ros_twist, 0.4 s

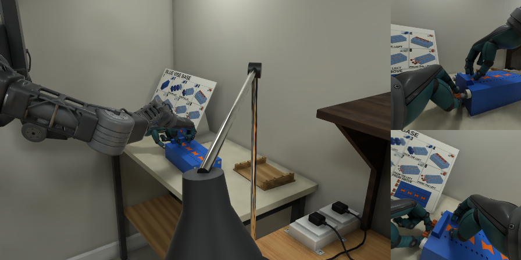R 634 65 77, 15 28 -95, 96 20 22, 19, tips 16 31 123, 24 64 125, 6 64 125, -10 40 66. L 598 125 33, 42 -57 -70, -90 -15 -41, 5, tips 15 -32 124, 16 -58 123, 7 -44 63, -10 -43 56. Base. Camera 271 -1178 595, 29 89 -34, 95 -31 0

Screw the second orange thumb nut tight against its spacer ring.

right_twist: {linear: {x: 0.000, y: 0.000, z: 0.000}, angular: {x: 0.00, y: 0.00, z: 0.00}}
right_gripper: {position: 0.038}
right_thumb: {thumb_x: -0.003, thumb_y: 0.001, thumb_z: 0.002}
right_index: {index_x: 0.000, index_y: 0.000, index_z: 0.000}
right_middle: {middle_x: 0.000, middle_y: 0.000, middle_z: 0.000}
right_ring: {ring_x: 0.000, ring_y: 0.000, ring_z: 0.000}
left_twist: {linear: {x: 0.001, y: -0.002, z: -0.006}, angular: {x: 0.01, y: 0.02, z: 0.00}}
left_gripper: {position: 0.000}
left_thumb: {thumb_x: 0.002, thumb_y: 0.025, thumb_z: 0.010}
left_index: {index_x: -0.003, index_y: -0.021, index_z: 0.011}
left_middle: {middle_x: 0.000, middle_y: -0.002, middle_z: -0.002}
left_ring: {ring_x: 0.000, ring_y: 0.000, ring_z: 0.000}
cmd_vel: {linear: {x: 0.000, y: 0.000}, angular: {z: 0.000}}
